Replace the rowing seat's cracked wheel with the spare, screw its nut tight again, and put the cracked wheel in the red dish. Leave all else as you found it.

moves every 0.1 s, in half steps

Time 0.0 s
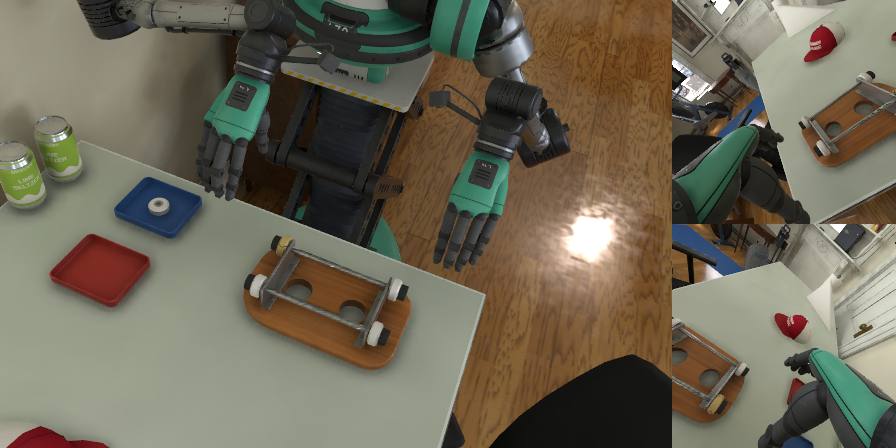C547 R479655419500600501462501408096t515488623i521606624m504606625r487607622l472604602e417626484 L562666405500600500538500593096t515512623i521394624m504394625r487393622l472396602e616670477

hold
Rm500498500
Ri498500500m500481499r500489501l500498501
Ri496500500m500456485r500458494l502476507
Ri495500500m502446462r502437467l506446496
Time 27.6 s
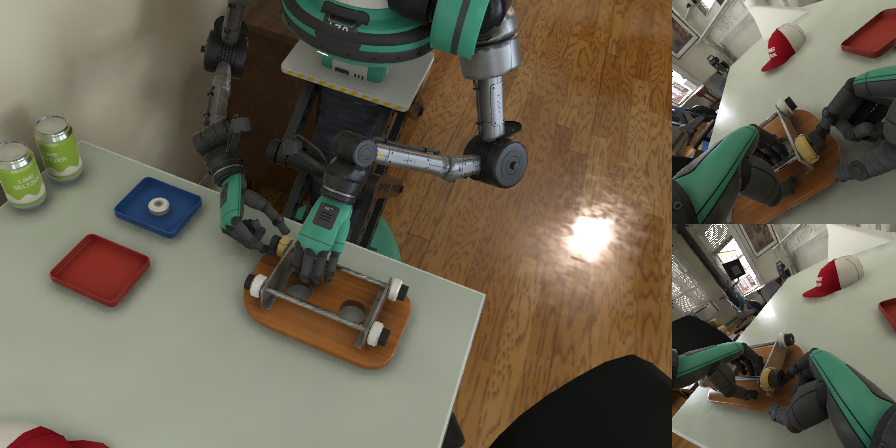C547 R493700426583547471462509408019t517524624i514574626m507543574r490540566l478539560e455684546 L508702413499600499538501593023t515472624i521434626m504434625r488434622l472432609e594679467

R496464492t498498500
R502462505i502493499
R505468510i502490499 Li501500500
R492482476i502488499 L504530506
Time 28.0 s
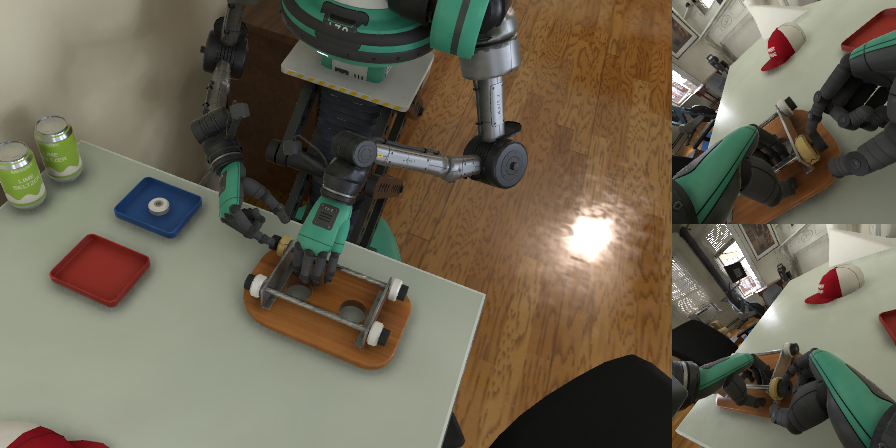C547 R493693426583547470462509408021t515523624i515575626m507543574r490540566l478539560e455684546 L508702412499600499538501593023t515472624i521434626m504434625r488434622l472432609e594679467

R475498435i502488498
R475512440i501495499
R490524479i499502500 L504532506t500510502i500500499
R502534505i499504501 L504532506
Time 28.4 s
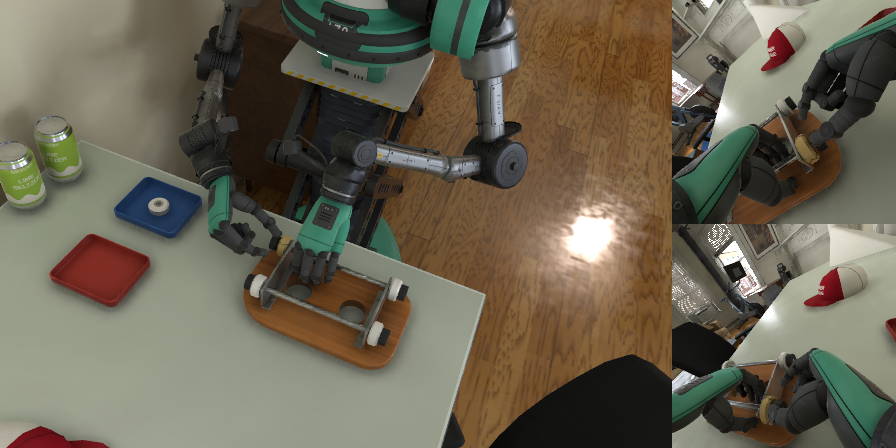C547 R489695418584546471463509408018t519522624i516568625m507543574r490540566l478539560e453684537 L508702413499600499538501593022t515471624i522434625m504434625r488434622l472432609e594679467

R502540505 Li499500500
R498544493t494501500
R498544489t491505500 Lt500511502
R508528518t492510499 Lt500512502
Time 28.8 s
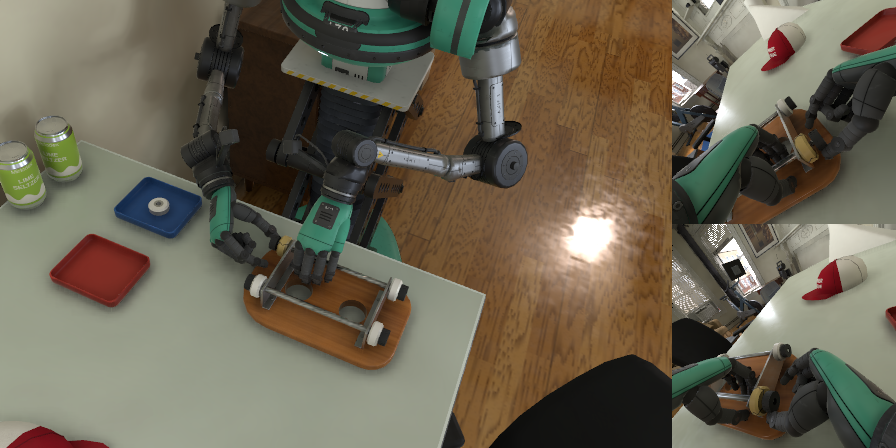C547 R490702418584547471463509408024t514517625i515570625m507543574r490540566l478539560e453684538 L508702413499600499538501593022t515471624i521434625m504433626r488434622l472432609e594679467

R525510560t496512498 Lm500500501
R522494555t500506499 Lm500499500
R506480517t502500500 Lm500499500
R497470490t503498501 L505530504
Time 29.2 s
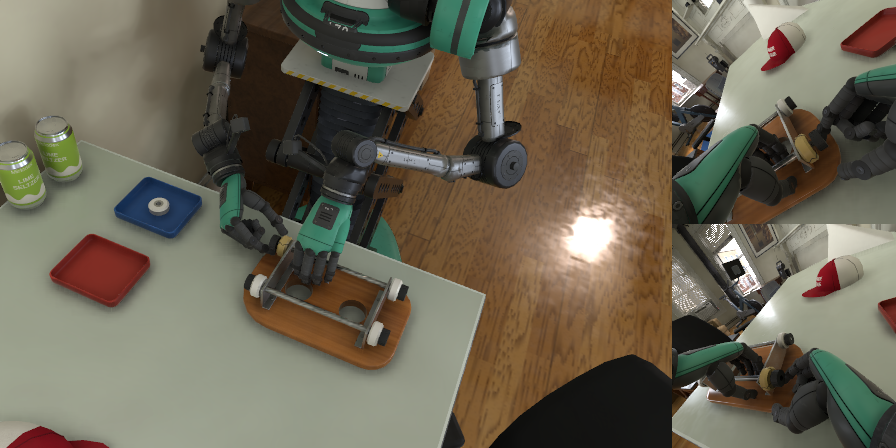C547 R493700426583547471462509408018t513525624i514574626m507543574r490540566l478539560e455684547 L508702413499600500538501593022t515471624i521435625m504433625r488434622l472432609e594679467

R499464491
R502464505t501498500i501494499 Lt500512501
R505466510i502491499 L504530506
R491480478i502488499
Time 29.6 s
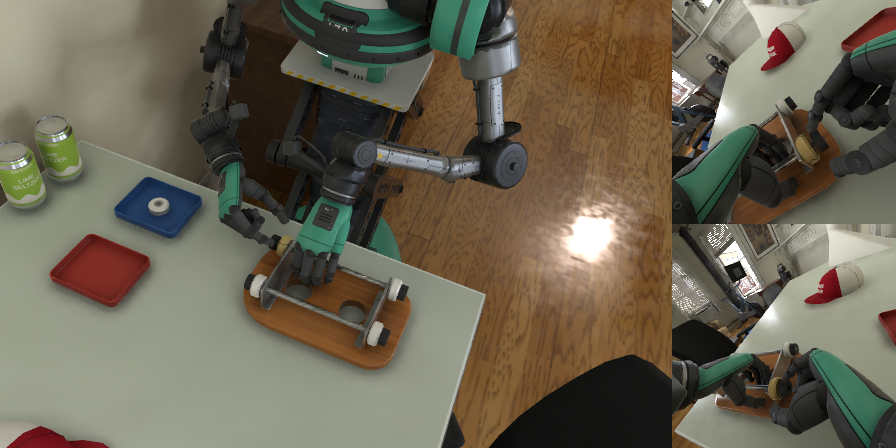C547 R493693426583547470462509408021t515523624i515574626m507543574r490540566l478539560e455684546 L508702412499600500538501593023t516472624i521435625m504434625r488434622l472432609e594679467

R475496435i501488498 Lt499510502i501498501m500500501
R477512440i500495499 L504532506
R492524480i499502500
R502534505i499504501 Lm499500501
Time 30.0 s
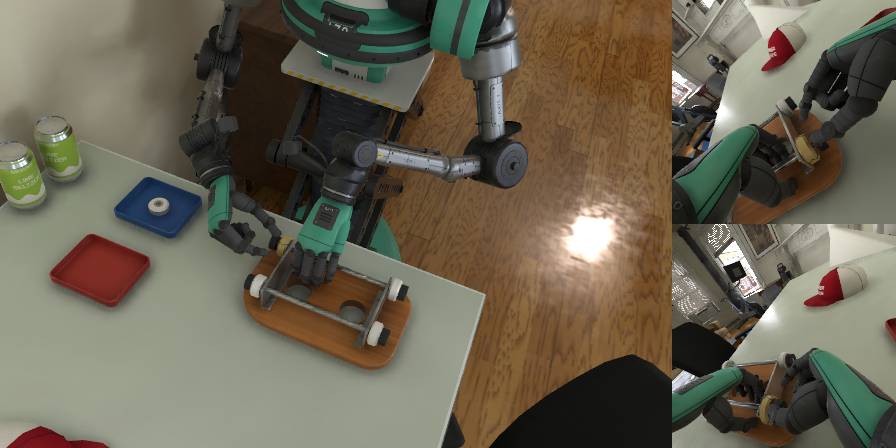C547 R489694417584546471463509408018t517522624i515567625m507543574r490540566l478539560e453684537 L508702412499600499538501593023t516472624i521435625m504434625r488434622l472432609e594679467

R502540505t497501500
R498544493 Li500498500
R498542489t492506500
R510526519t493510499
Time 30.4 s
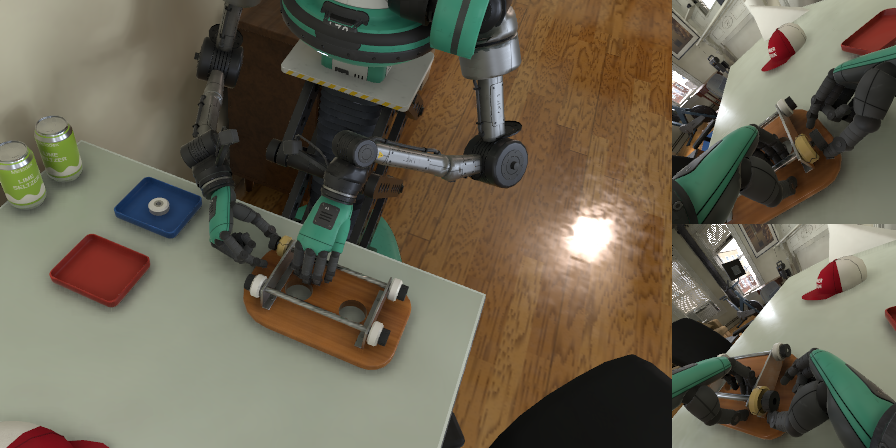C547 R489701418584547471463509408026t515516625i515570625m507543574r490540566l478539560e453684538 L508702413499600499538502593023t515471624i521434625m504434625r488434622l472432609e594679467

R526510558t497512499 Lt498511502
R522494555t500506499 L504532506
R506480517t502500500 Lt498510502
R497470490t502497500 Lm501500500
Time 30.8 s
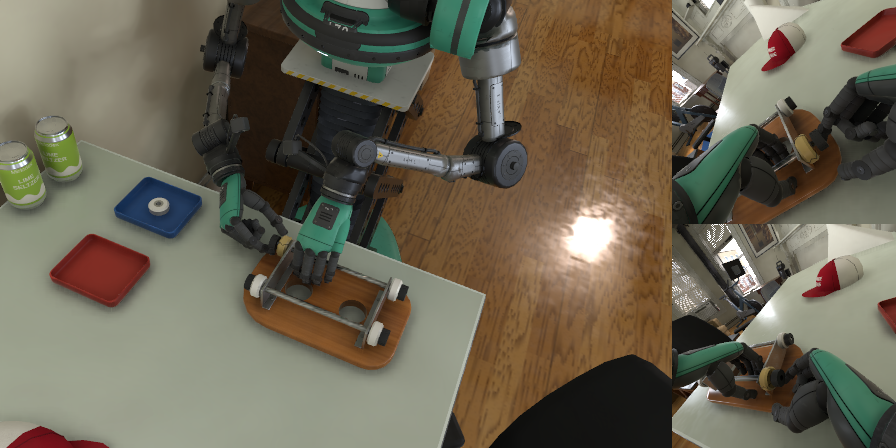C547 R493701426583547471462509408017t513526624i514573626m507543574r490540566l478539560e454684547 L508702413499600499538501593023t515472624i521433625m503434625r488434622l472432609e594679467

R499464491t502497500
R503462503i502494499 Li499500500
R505468510i503491499e509500505 L504530506t498510502
R492480476i502488498
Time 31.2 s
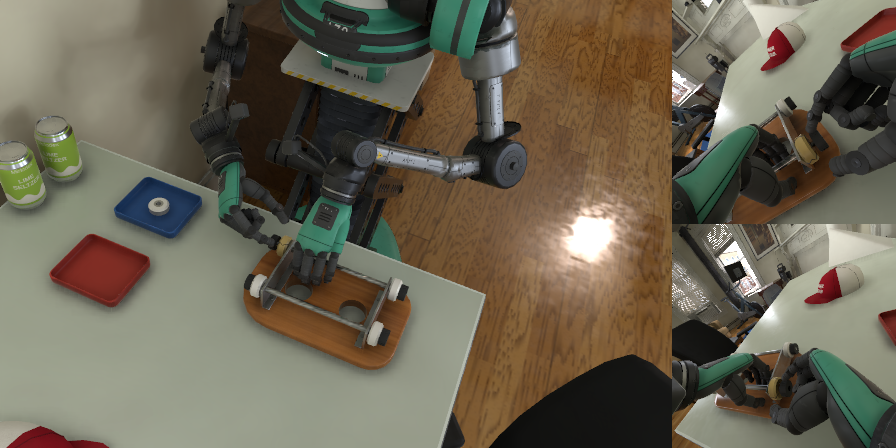C547 R492693426583547470462509408021t515523624i516575626m507543574r490540566l478539560e455684546 L508702413499600500538501593023t515471624i521433625m504434625r488434622l472432609e594679467

R477496436i501488498
R477512440i500495499 Li500501500
R490526479i499502501 Li501502500
R501534504i499504501 L505532504t499511501
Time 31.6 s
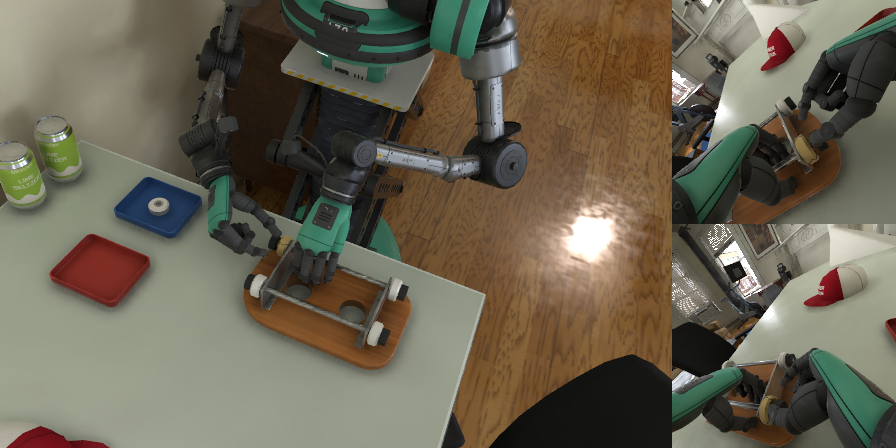C547 R489695418584546471463509408019t518522624i515568625m507543574r490540566l478539560e453685537 L508702413499600500538500593022t515471624i521434625m504434625r488434622l472432609e594679467

R502540505
R496540492t495504500 Lm499499500
R494536487t496508499
R508522520t499510499
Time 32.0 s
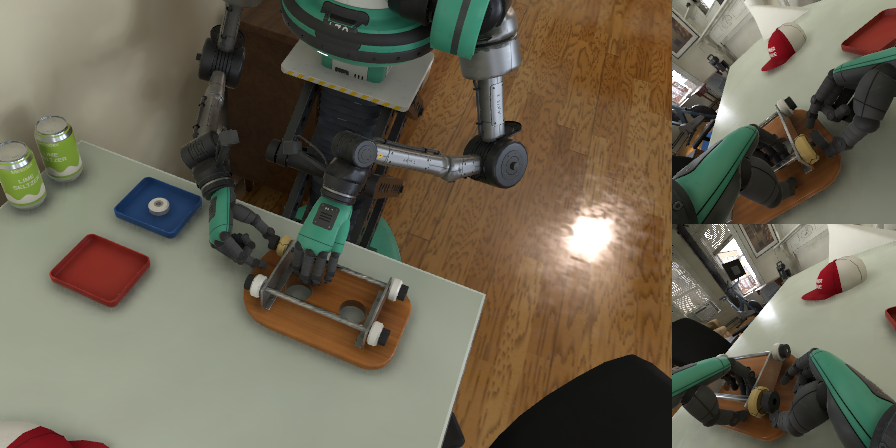C547 R489702418584547471463509408022t512520624i515570625m507543574r490540566l478539560e453685538 L508702412499600499538501593023t515472624i521435625m504434625r488434622l472432609e594679467

R527508561t501509499 Lt499510502m500499501
R524494556t502504500
R507480515t502499500
R492478480
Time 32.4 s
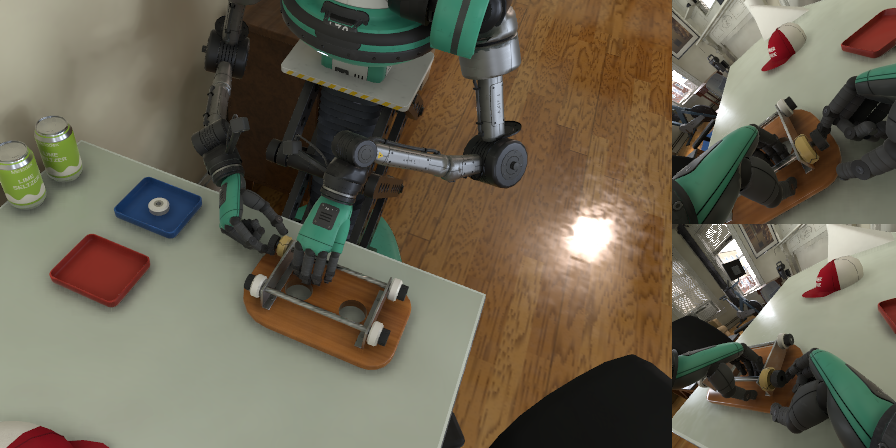C547 R493701426583547471462509408018t514526624i514573625m507543574r490540566l478539560e455684547 L508702413499600499538501593023t515472624i521434625m504434625r488434622l472432609e594679467

R488478468t501498500
R491488478i501495500 L504532506t499509502
Ri500498500 Li499500501
hold
R499502496 Lt499509502
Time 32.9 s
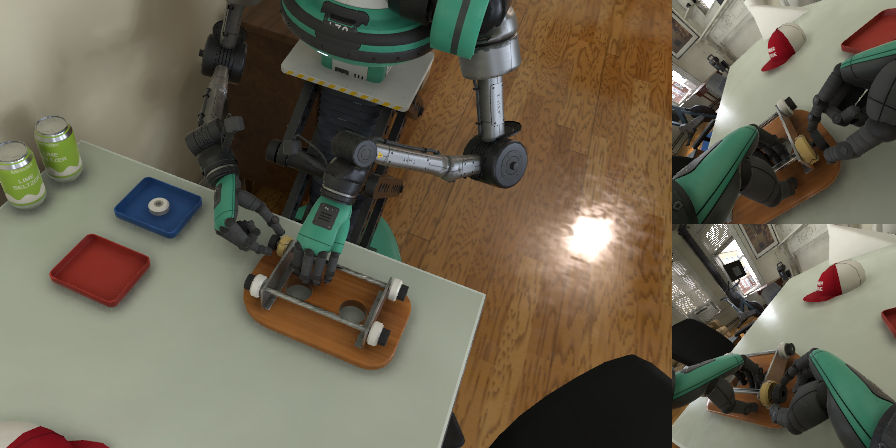C547 R491697422583547471463509408018t515524624i515570625m507543574r490540566l478539560e454684542 L508702413499600499538501593023t515472624i521435626m504434625r488434622l472432609e594679467

Li500499500m501500501
hold
hold
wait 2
R499504496 Lm499500500
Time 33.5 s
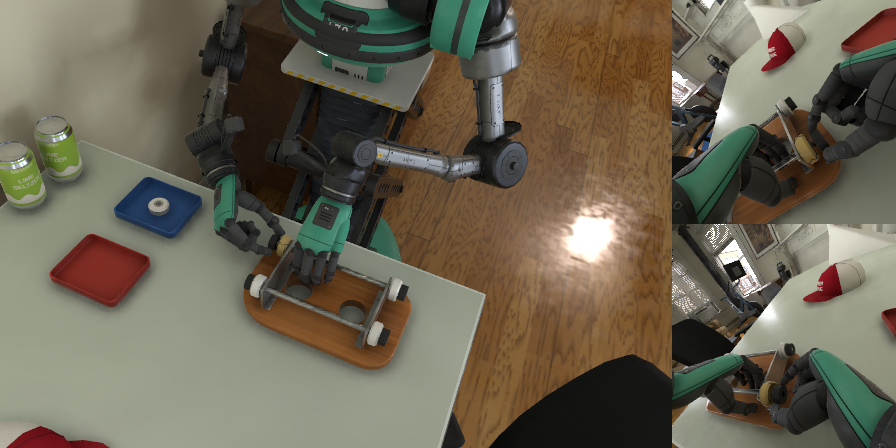C547 R491698422583547471462509408018t515524624i515570625m507543574r490540566l478539560e454684542 L508702413499600499538501593022t515472624i521435626m504434626r488434622l472432609e594679467

Li500499500
hold
Lt500509501
hold
Lm501500500
Lt500509502i500499500
R498500499
R496500501t500504500i500495500
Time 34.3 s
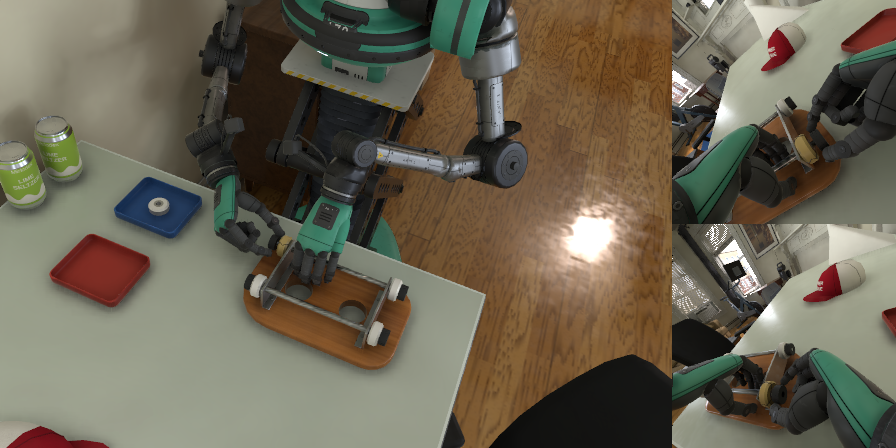C547 R491698422583547471462509408018t515524624i515570625m507543574r490540566l478539560e454684542 L508702413499600499538501593022t515471624i521434625m504434625r488434622l472432609e594679467

Li500499500
Ri500495500
Rt499503500i500495500 Lm499499501
Rt500501500i501497499
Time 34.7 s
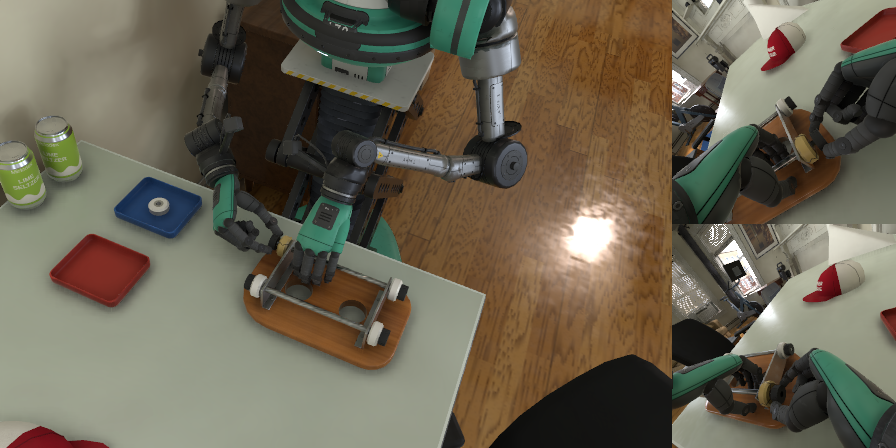C547 R490698422583547471462509408012t515527624i515566626m507543574r490540566l478539560e454684542 L508702413499600500538501593022t515471624i521434625m504434625r488434622l472432609e594679467

Rt501508498i502491497m500500498r500500498l501500499
Rt501515496i502485495m500500497r500500497l501500497
Rt501517495i502483495m500500497
R501502498495500502500t501517495i502483495m500500497r500500497l501500497
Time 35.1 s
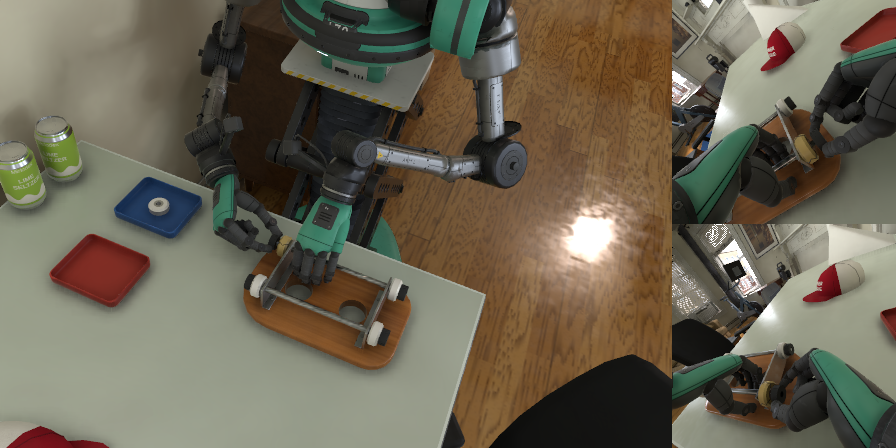C547 R490698422583547471462509408010t515528624i515564625m507543572r490540564l479539558e454684542 L508702413499600499538501593022t515471624i521434625m504434625r488434622l472432609e594679467

R498502499487500506500m500500497r500500497
R497502501480500508500i503483494m500500497l501501498 Li500500501
R497500503478502509500m500500497r500500497l500500498
R497502501482502508500 Lt500510502
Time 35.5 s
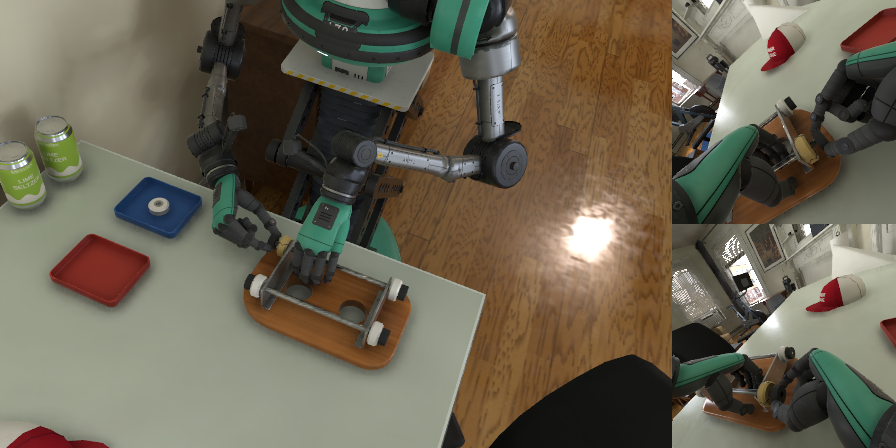C547 R490698422581547465462496408010t515529624i515563625m507543568r490540560l479539554e453684545 L508702413499600499538501593022t515472624i521434626m504435625r488434622l472432609e594679467

Rt502517495m500500497r500501497l500500498
hold
Rm500500497r500501498l500501498
Li500499500
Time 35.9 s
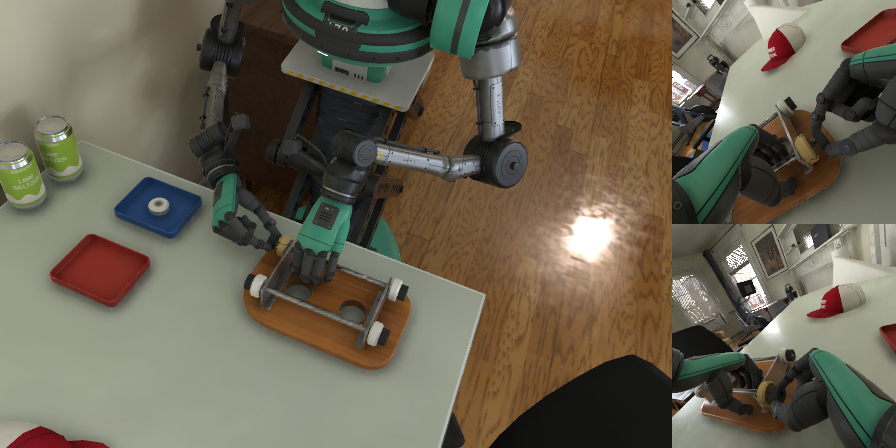C547 R490698422580547462462491408010t516529624i515563625m507544564r490541558l479540552e453683546 L508702413499600499538501593022t515472624i521435626m504435625r488434622l472432609e594679467

R496502499
R486502503500498500500m500502499r500501499l500501499 Lt501510502m500498501
R473500509499498504500
R467496509501492522500
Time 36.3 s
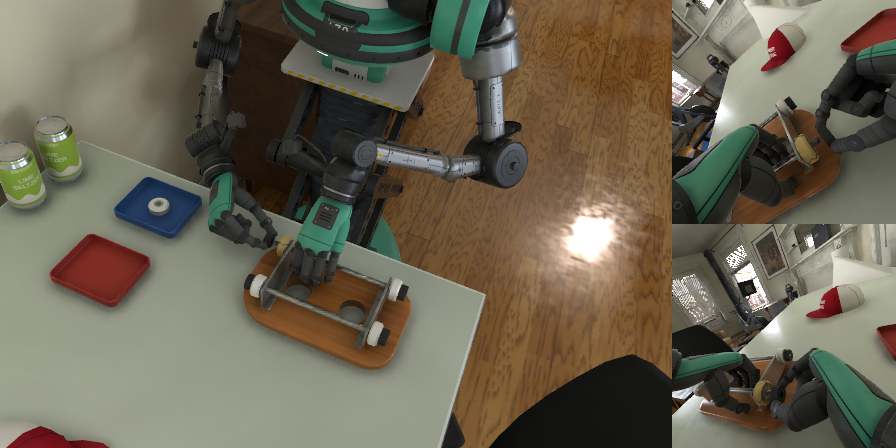C547 R487698423580548463463491408011t516529624i515563625m507545563r490542556l478541551e450682547 L508702413499600499538501593022t515471624i521434625m504435625r488434622l472432609e594679467

R471496509502486541500r499502499l500501500
R472494507503482555500
R473494509505482557500 Lm501498501
R474494507504480559500
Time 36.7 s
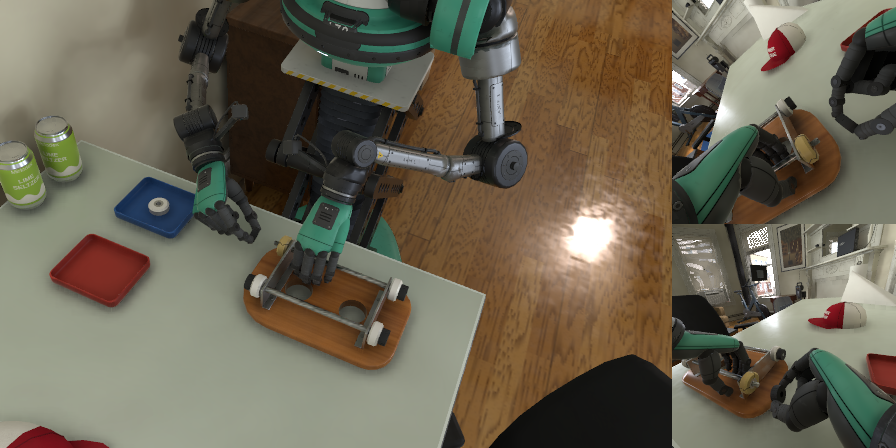C547 R480697426563572472478482404011t516529624i515563625m507545562r490543556l478542551e442680545 L508702413499600499538501593022t515471624i521434625m504434625r488434622l472432609e594679467

R476496508502480558500
R476496508503480556500
R477496511503482556500
R478496509503482556500
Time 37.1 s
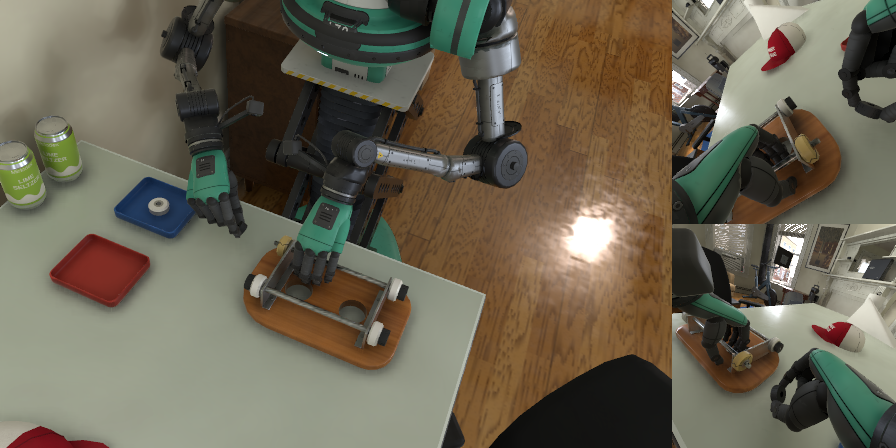C547 R474697429533592480499479402011t516529624i515563625m507545562r489543556l478542551e434677541 L508702413499600499538501593022t515471624i521434625m505434625r488434622l472432609e594679467

R478498509505480557500
R478502509505480557500 Lm499497501
R478506509503482556500
R480514508503482556500
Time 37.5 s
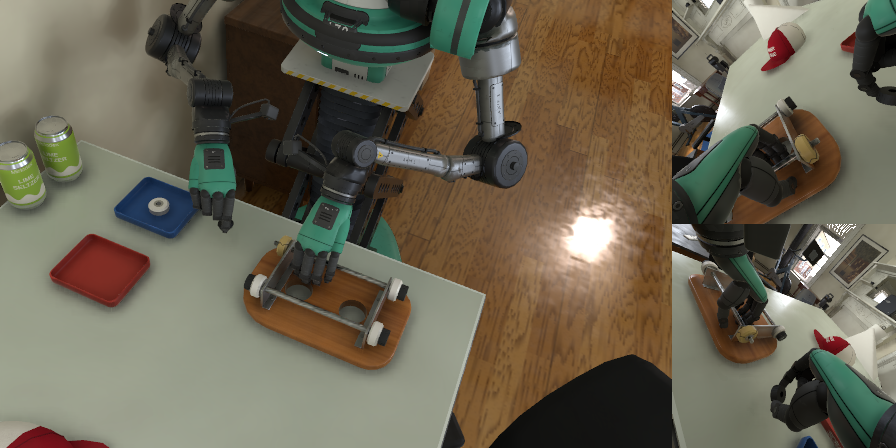C547 R469697431501599484518484403011t516529624i515563625m507545562r489543556l478542551e428673536 L508702413499600499538501593022t515471624i521434625m504434625r488434622l472432609e594679467

R485522507503480556500
R490530505503482556500
R497536501502484552500 Lm500498501
R501536498502488535500 Li501500500
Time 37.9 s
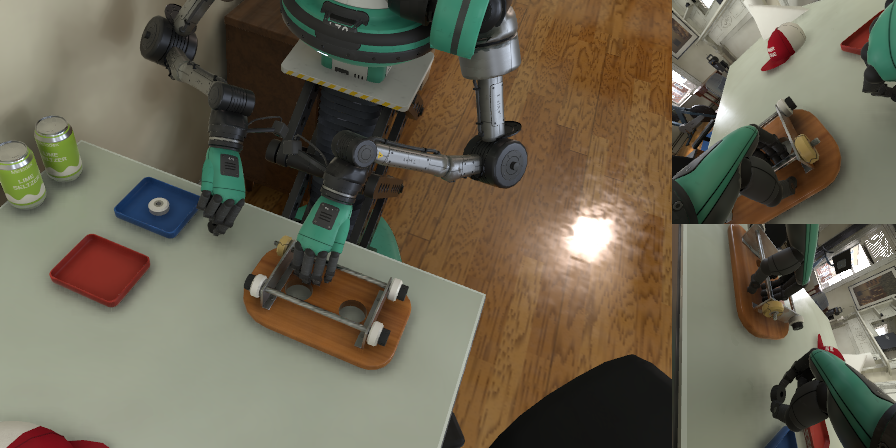C547 R464702433462591482536497407011t516529624i515563625m507545562r489543556l478542551e427673532 L508702413499600499538501593022t515471624i521434625m504434625r488434622l472432609e594679467

R503534499 Lt500511502
R501524498
hold
hold
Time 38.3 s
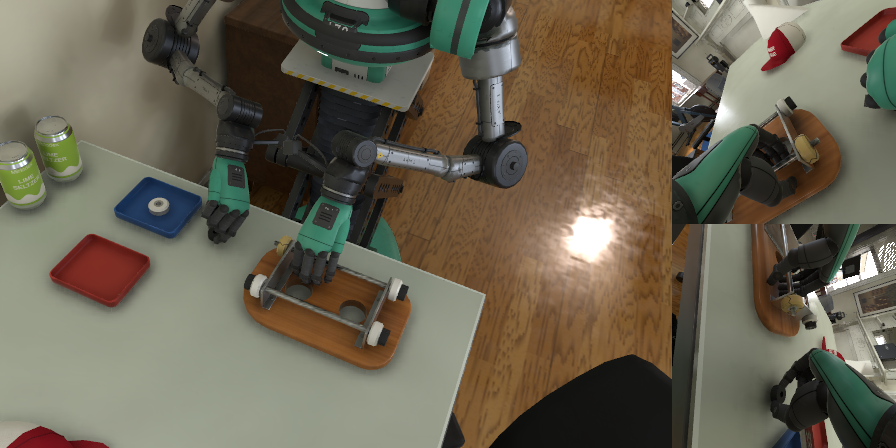C547 R465707433457588482539500408011t516529624i515563625m507545562r489543556l478542551e428673532 L508702413499600499538501593022t515471624i522434625m504434625r488434622l472432609e594679467

hold
R499502497 Li499500500
R499506497
R499508497
R499508497 Lm500497500
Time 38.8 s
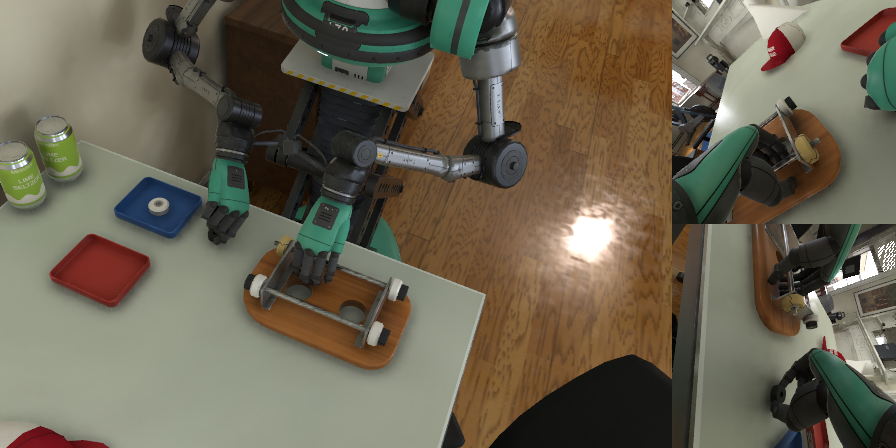C547 R464707433457588482539500408011t516529624i515563625m507545562r489543556l478542551e428673533 L508702413499600499538501593022t515471624i521434625m504434625r488434622l472432609e594679467

R499508497
R499508497
R499500497 Lm500499501
R499500497 Lm500500501
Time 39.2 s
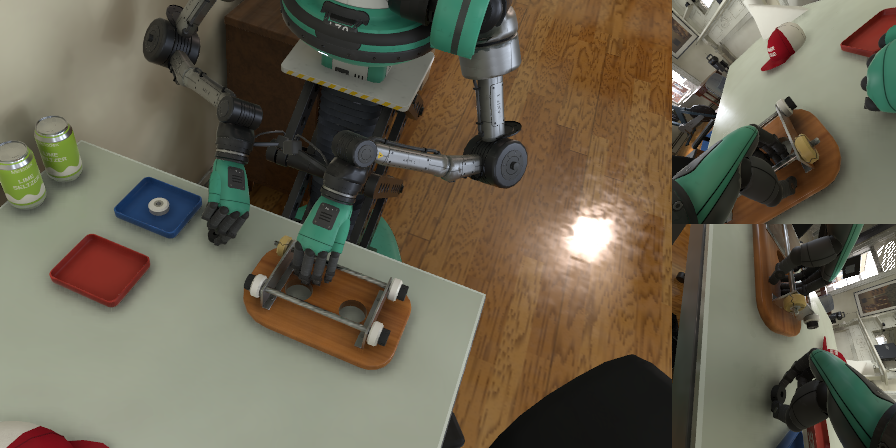C547 R465708433457588482539500408011t515529624i515563625m507545562r489543556l478542551e428674533 L508702413499600500538501593023t515471624i521434625m504432625r488434622l472432609e594679467

Lm500501501
Lt500512501
hold
Lm500501500
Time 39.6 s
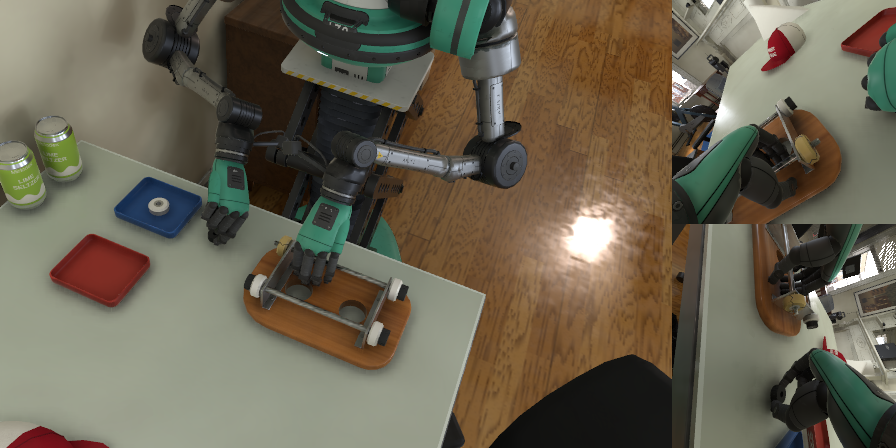C547 R464708433457588482539500408011t516529624i515563625m507545562r489543556l478542551e428674533 L508702412499600499538501593024t515473624i521435625m504433625r488434622l472432609e594679467

Rt501513497i502488497 Lt500510502
Rt500504499i500497499 Li500498501
Rt500499500i500501500 Lm500501501
Rt500498500i500501500 Lt500509502
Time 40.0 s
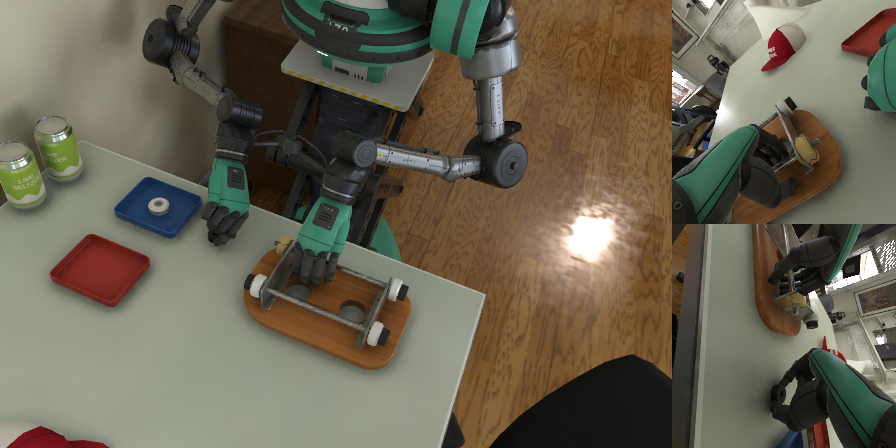C547 R464708433457588482539500408012t516528624i515565625m507545563r489543556l478542551e428673533 L508702412499600499538501593023t515472624i521435625m504433625r488434622l472432609e594679467

Rt500498500i500501500 Li501498500
Rt500498500i500502500
Rt500495500i500505500m500499502r500499502l500499501
Rt500494500i500505500m500498506r500498504l501498504
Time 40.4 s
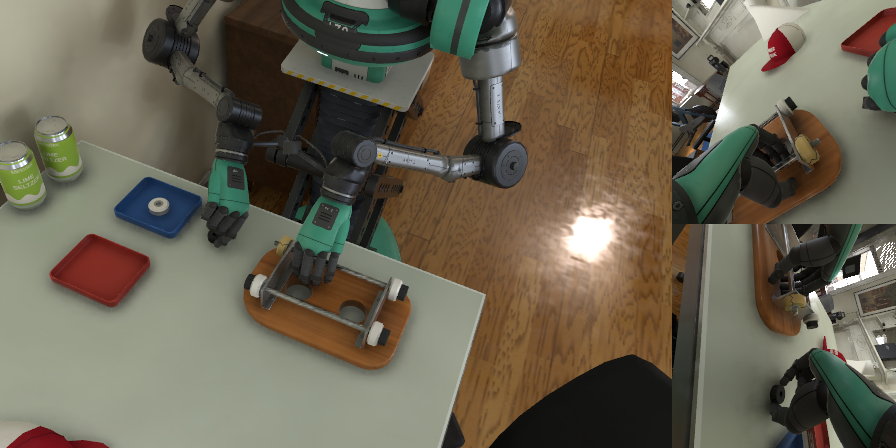C547 R464708433457588482539500408018t515524624i515569625m507545564r490542557l478541551e428673533 L508702412499600499538501593024t515472624i522434625m504434625r488434622l472432609e594679467

Rt500496500m500498507r501497505l501497504 Lt500508502m500502500
Rm499499507r500499506l501499505
Rm499500505r500500504
Rt500501501m500501504r500500504l500500503 Li499500500
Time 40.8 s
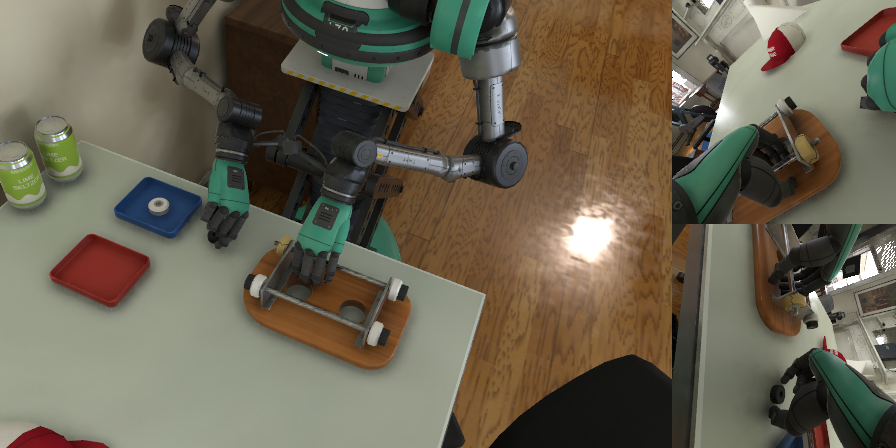C547 R464708433457588482539500408021t515521624i515572626m506543572r490541563l478539557e428673533 L508702413499600499538501593023t515472624i522433625m504435625r488434622l472432609e594679467

Rm500500502r500500502
Rt500501500m500500501r500500502l500500502
Rr500500501
Li500501501m500500501
R499492497501502496500 Lm500499501
R499476497502506488500t500499500i500501500 Lt500508502
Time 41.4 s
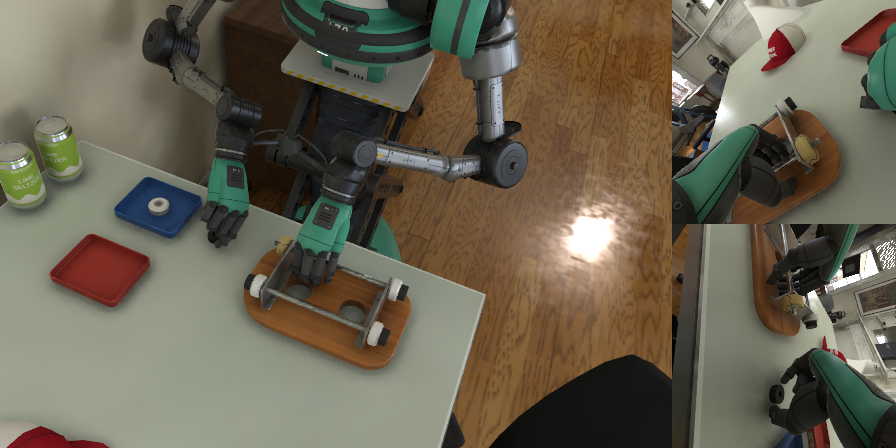C547 R464707433457589482538500408020t515522624i515572626m506543574r490540566l478539559e428673533 L508702412499600499538501593022t515472624i521434626m504436625r488434622l472432609e594679467

R497462497501512473500t500494500i500506500 Li500501500
R496460494501518456500t500493500i500507500 Lm499498501
R498466493503522446500
R503470491504524442500 Lm500497501
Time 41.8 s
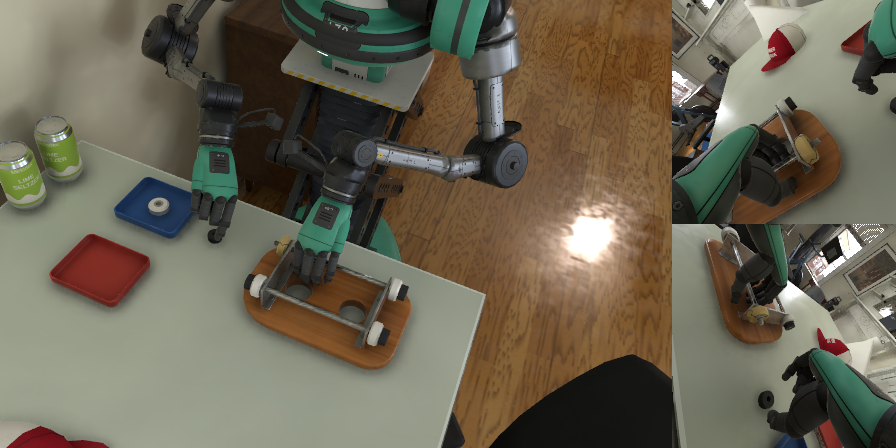C547 R465700433481597487526492404030t515516624i515578626m506543574r490540566l478539559e427673534 L508702413499600499538501593022t515472624i521434626m504436626r488434622l472432609e594679467

R510478489504524442500 Lm500497500
R516484485502524441500
R521494484502524441500
R521500484502524441500 Li499502499
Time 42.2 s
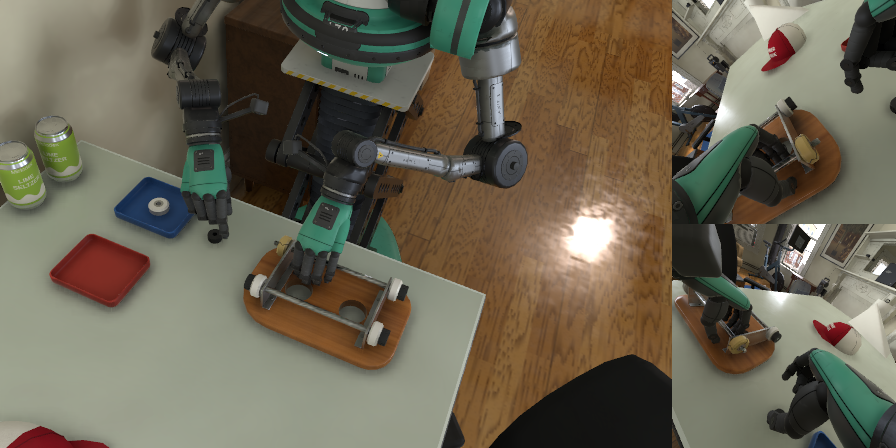C547 R470696430524596489502488401031t515515624i515579626m506543574r490540566l478539559e431676536 L508702413499600499538501593023t515472624i521434626m504433625r488434622l472432609e594679467

R521506484502524441500
R523508485502524441500
R524508486502524441500 Lt500509502i501500500
R523510485504524442500 Li501499500m501501500
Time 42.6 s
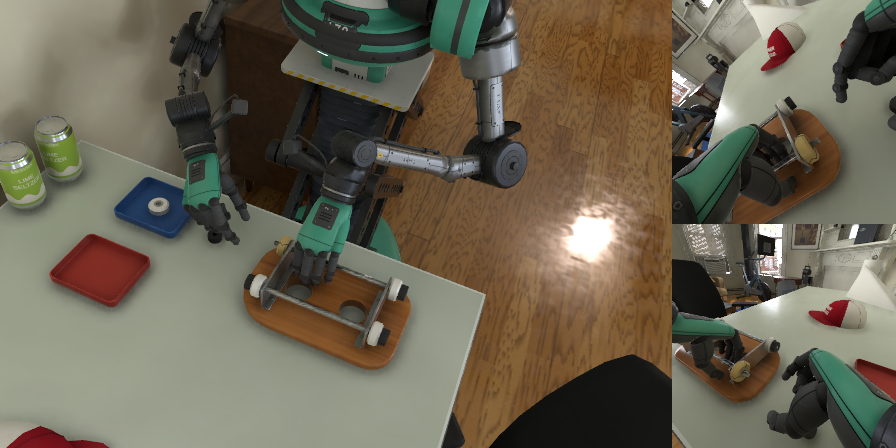C547 R477697427558579483481493402031t515515624i515579626m506543574r490540566l478539559e439679540 L508702413499600500538501593022t515471624i521435625m504433625r488434622l472432609e594679467

R524510486504524442500
R524512486502524441500 Lt500510501
R529510485502522448500 Lm500501500
R538510482502518458500
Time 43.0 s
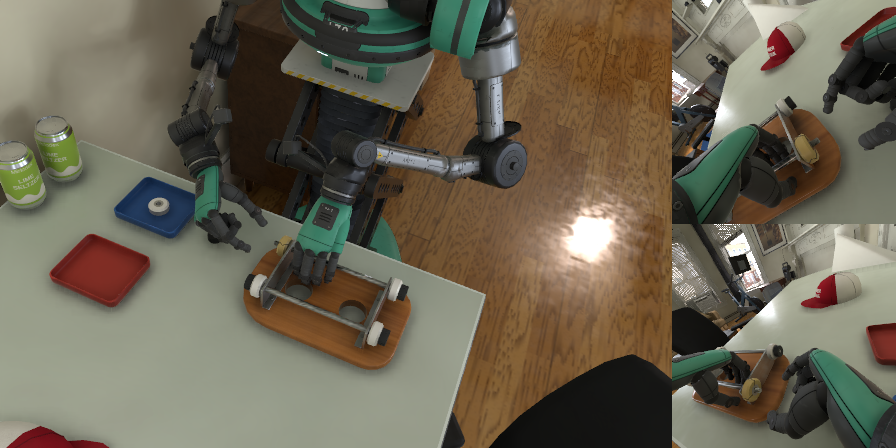C547 R483697425581553473465506406031t515515624i515579626m506543574r490540566l478539559e449683544 L508702413499600500538501593023t515472624i521435625m504434625r488434622l472432609e594679467

R548506479501510475500
R551504478500504489500 Li500499501
R546502479 Lt500509502
R537502481t500501500i500499500e517504483 Lm500501501
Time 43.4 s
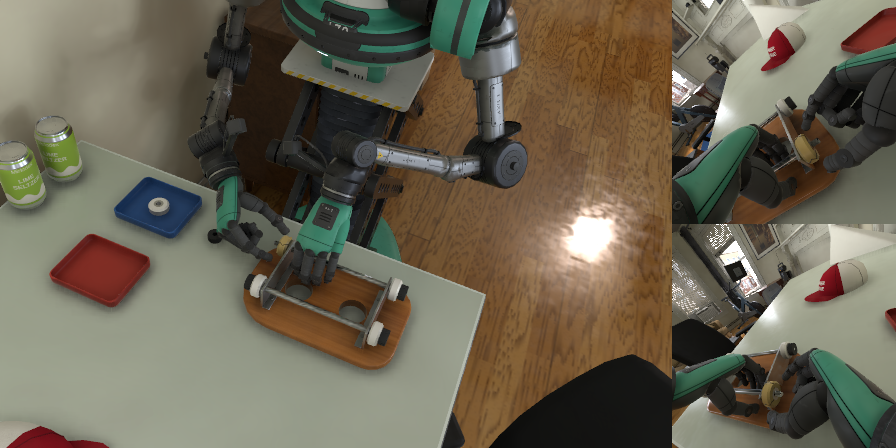C547 R493698421584546471463509408031t515515624i515579626m506543574r490540566l478539559e457685542 L508702413499600499538501593022t515472624i521435625m504434625r488434622l472432609e594679467

R524500487t500506500i500495500e504502489 Li500498501
R509500493t500505500e498500495 Lm499501501
Rt500505500i500495500e498500499
Rt500504500i500495500 Li500497501
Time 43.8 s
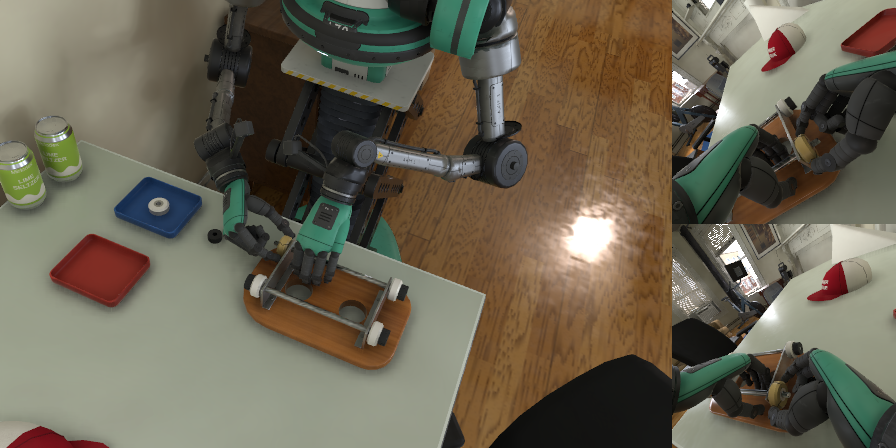C547 R495698420583547471463508408023t515520624i515573626m506543574r490540566l478539559e458685540 L508702413499600499538501593022t515472624i521436625m504435625r488434622l472432609e594679467

Ri500495500 Lm500500501
Rt500499500i500494500 Lt500508503
Rt500504499i500495499 Li500496501m500499501
Rt501512497i501489497m500500498r500500498l501500498 Lt500508502
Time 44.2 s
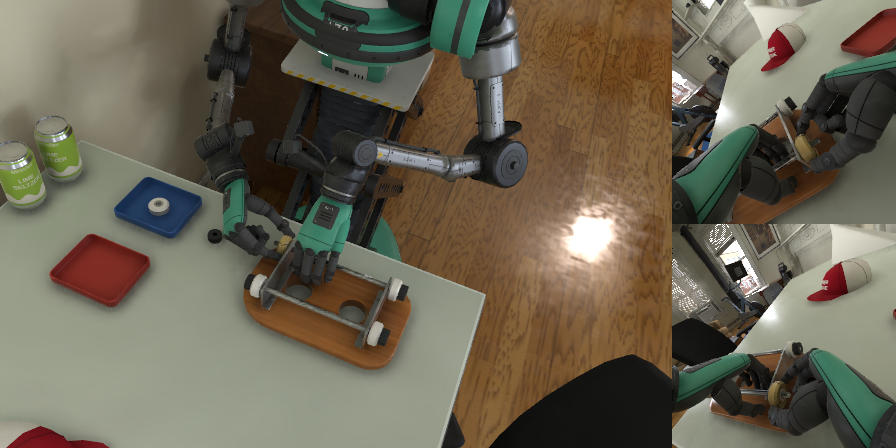C547 R495698420583547471463508408021t515521624i515570626m506543574r490540566l478539559e458685540 L508701413499600499538501593022t515471625i521434626m504434626r488434622l472432609e594679467

Rt501520496i502482495m500500497r500500497
Rt501520495i502481494m500500497r500500497l501501497 Li500498500
Rt501521495i503480494m500500497r500500497 L505532504t500509501
Rt501520495m500500497r500500497l500500498 Lt500510501i500498500
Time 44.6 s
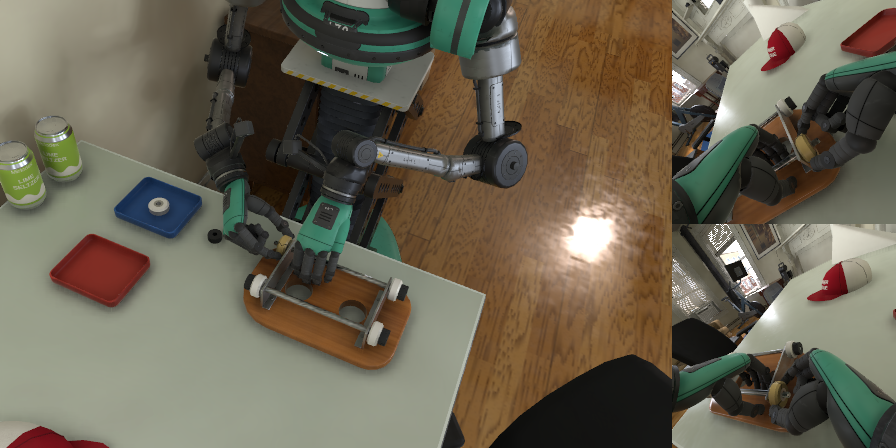C547 R495698420583547471463508408019t515522624i515569625m506543570r490541562l479540556e458685540 L508702413499600499538501593022t515471624i521433626m504434626r488434622l472432609e594679467

Rm500500497r500500497l500500498 Lm500499500
Rm500500497r500500497l500500498 Li500499500
hold
Rm500500497r500501497l500501498
R494502500
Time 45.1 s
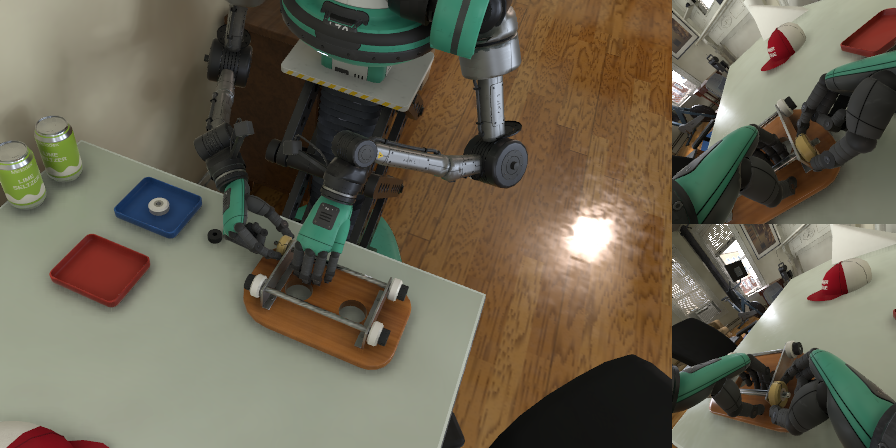C547 R495698420583547471463508408019t515522624i516569625m506543566r490541558l479540553e458685540 L508702413499600499538501593023t515471624i521433625m504434625r488434622l472432609e594679467

R489502502
R479500505t502520495m500501498r500501499l500501498
R473500509
R466502511
